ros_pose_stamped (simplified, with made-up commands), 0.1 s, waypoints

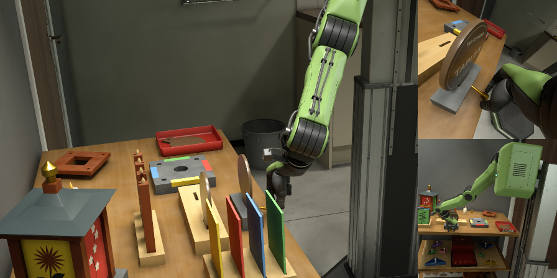R 384 -474 15, 8 -13 -99, -99 -15 -6, 13, tips 15 27 124, 15 66 125, 6 43 74, -10 40 66. Camera 1460 -637 603, -93 2 -36, 4 100 -6
pose: {position: {x: 0.3836, y: -0.4739, z: 0.0154}, orientation: {x: 0.755, y: -0.651, z: 0.072, w: 0.023}}
gripper: {position: 0.0127}
thumb: {thumb_x: 0.0154, thumb_y: 0.0271, thumb_z: 0.1245}
index: {index_x: 0.0153, index_y: 0.0662, index_z: 0.1252}
middle: {middle_x: 0.0062, middle_y: 0.0435, middle_z: 0.0740}
ring: {ring_x: -0.0102, ring_y: 0.0401, ring_z: 0.0659}

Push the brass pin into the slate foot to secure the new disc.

pose: {position: {x: 0.3840, y: -0.4744, z: 0.0149}, orientation: {x: 0.756, y: -0.650, z: 0.073, w: 0.026}}
gripper: {position: 0.0056}
thumb: {thumb_x: 0.0154, thumb_y: 0.0325, thumb_z: 0.1245}
index: {index_x: 0.0154, index_y: 0.0626, index_z: 0.1252}
middle: {middle_x: 0.0060, middle_y: 0.0439, middle_z: 0.0730}
ring: {ring_x: -0.0102, ring_y: 0.0402, ring_z: 0.0647}
